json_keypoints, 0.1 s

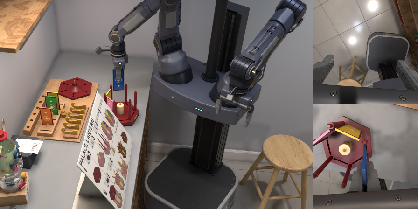R 273 -330 192, -1 0 -100, -68 -73 0, 4. L 344 285 310, 0 0 -100, 0 -100 0, 110. Base. Camera 1508 696 1292, -66 -43 -62, -58 82 5
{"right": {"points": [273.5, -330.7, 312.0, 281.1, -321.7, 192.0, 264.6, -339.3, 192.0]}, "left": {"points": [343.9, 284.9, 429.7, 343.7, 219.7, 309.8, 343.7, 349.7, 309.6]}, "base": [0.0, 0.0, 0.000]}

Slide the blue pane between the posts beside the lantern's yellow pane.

{"right": {"points": [273.5, -331.1, 264.7, 280.4, -323.8, 144.7, 266.5, -338.4, 144.7]}, "left": {"points": [344.2, 284.4, 429.6, 344.0, 219.4, 309.5, 344.0, 349.4, 309.6]}}
